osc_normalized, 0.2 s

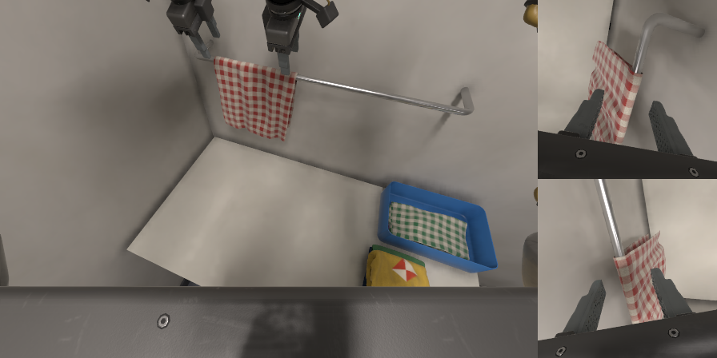R 633 -49 525, 39 -16 -91, -84 33 -42, 56. L 716 156 525, 39 -16 -91, 84 -34 42, 55. Base. Head 0 56. Camera 122 1 759, 56 0 -83, 0 -100 0

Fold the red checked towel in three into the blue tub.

[0.076, 0.011, -0.034, 0.000, 0.000, 0.000, -0.01, 0.073, 0.015, -0.033, 0.000, 0.000, 0.000, -0.01, 0.000, 0.000, 0.000, 0.000, 0.000]
